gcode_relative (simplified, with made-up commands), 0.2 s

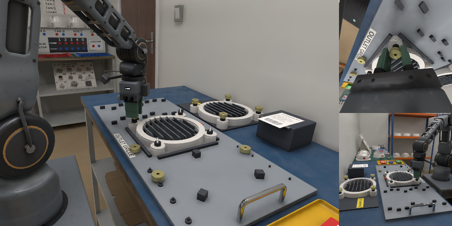R 364 183 872, 0 0 -100, 63 78 0, 26. Base. Camera 132 -475 1129, 45 82 -35, 88 -47 3

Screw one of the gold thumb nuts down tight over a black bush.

G91 G1 X0.0 Y-0.1 Z-2.6 A0.0 B0.0 C0.0 S1.5
